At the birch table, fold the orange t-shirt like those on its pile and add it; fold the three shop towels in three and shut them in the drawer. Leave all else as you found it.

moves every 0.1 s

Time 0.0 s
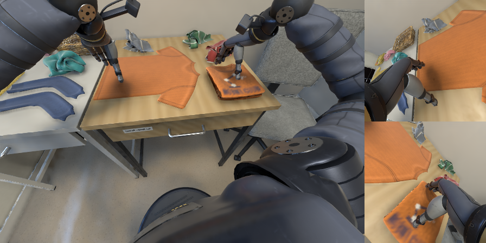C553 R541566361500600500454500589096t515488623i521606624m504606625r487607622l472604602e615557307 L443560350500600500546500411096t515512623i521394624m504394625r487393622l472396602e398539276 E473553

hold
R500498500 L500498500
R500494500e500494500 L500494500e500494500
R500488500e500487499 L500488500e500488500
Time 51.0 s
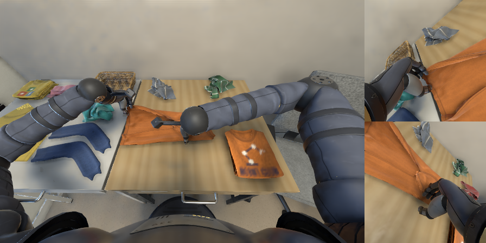C552 R503615319500599486500514599030t515524624i521570625m504569625r487570622l472572610e582555314 L435610353500600500499500400029t515475625i521431625m504430625r487430622l472428609e375577276 E500552

L500504494498500500500
L499506491498500500500
L499508490498500500500
L499510489497500500500
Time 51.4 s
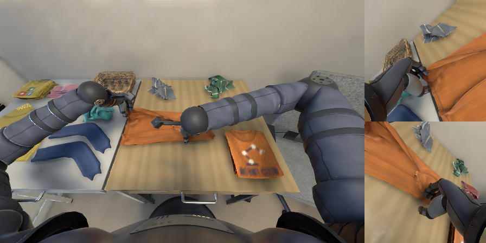C552 R503615319500599486500514599030t515524624i521570625m504569625r487570622l472572610e582555314 L435613350500600497499497400030t515475625i521431625m504430625r487430622l472428609e374578275 E500552

L499510489497500500500
L499510489498500500500
L499510489498500500500
L499509489498500500500
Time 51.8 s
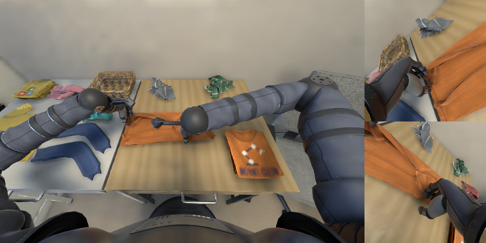C552 R503615319500599486500514599030t515524624i521570625m504569625r487570622l472572610e582555314 L435617345500600494499494400030t515475625i521431625m504430625r487430622l472428609e372578272 E500552

L500510489498500500500
L500511490498500500500
L500511492498500500500
L500510494498500500500
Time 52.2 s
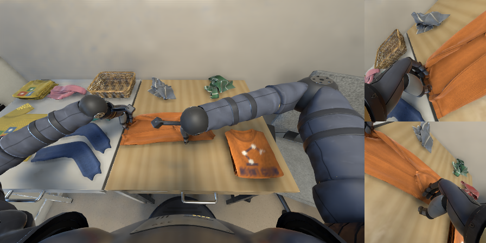C552 R503615319500599486500514599030t515524624i521570625m504569625r487570622l472572610e582555314 L435622340500600491499491400030t515475625i521431625m504430625r487430622l472428609e371578269 E500552

L500507496e500498499
L500504498499500500500
hold
L500500500
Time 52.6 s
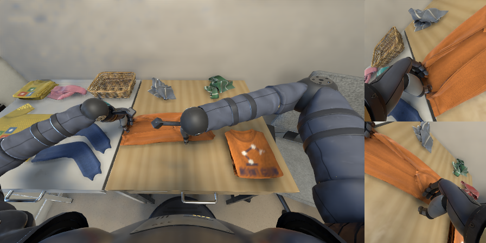C552 R503616319500599486500514599030t515524624i521570625m504569625r487570622l472572610e582555314 L435625339500599489499489401030t515475625i521431625m504431625r487430622l472428609e371578269 E500552

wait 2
R500500500
Lm500489500r500488500l502495500
Lm500485503r501484502l503488499
Lm500485502r501484501l503488499
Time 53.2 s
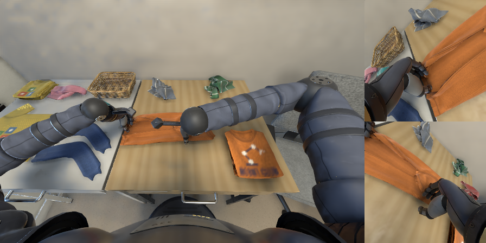C552 R503616319500599486500514599030t515524624i521570625m504569625r487570622l472572610e582555314 L435624339500599489499489401034t515475625i521431625m504421626r488420623l474422609e371578269 E500552

Lm500485501r500484500l501491499
Lm500488499r499484499l500494499
Lm500488498r499488498l499495499
Lm500491498l499496500
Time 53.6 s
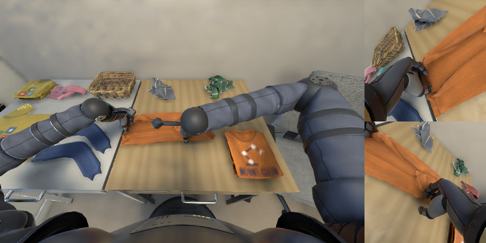C552 R503616319500599486500514599030t515524624i521570625m504569625r487570622l472572610e582555314 L435624339500599489499489401043t515476625i521431625m504405627r487401622l475412608e371578269 E500552

Lr500498499l499497500
Ll500497500
Ll499495499
Ll499495499
Ll499494497
Ll499495498
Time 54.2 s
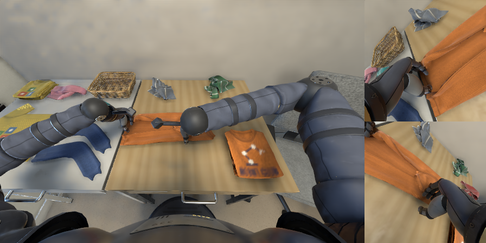C552 R503616319500599486500514599030t515524624i521570625m504569625r487570622l472572610e582555314 L435624339500599489499489401046t515476625i521431625m504399625r487399621l473403606e371578269 E500552

L500499500
L500497500
L500494500501500500500
L500491500
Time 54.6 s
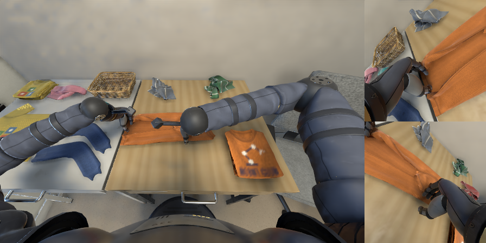C552 R503616319500599486500514599030t515524624i521570625m504569625r487570622l472572610e582555314 L434623339500599490499490401046t515476625i521431625m504399625r487399621l472400605e371578269 E500552

L500489500502500500500
L500489500
L500490500501500500500
L500490500501500500500
